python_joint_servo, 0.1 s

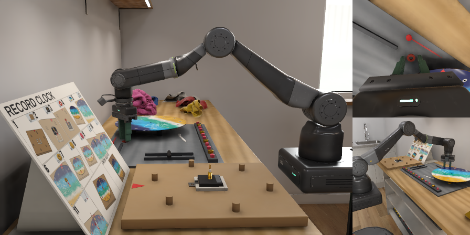R joints 3 66 36 0 78 -39, 772 -97 28, 0 0 -100, 59 -81 0, 34. Torso joints 413. Base. Camera 607 1142 344, -2 -98 -19, -100 3 0
arm.servo_j([0.045, 1.144, 0.635, 0.002, 1.357, -0.676])
arm.gripper.move(0.034)
torso.move(0.413)
base.move(0.000, 0.000, 0.000)

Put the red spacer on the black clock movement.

arm.servo_j([0.046, 1.154, 0.640, 0.002, 1.344, -0.676])
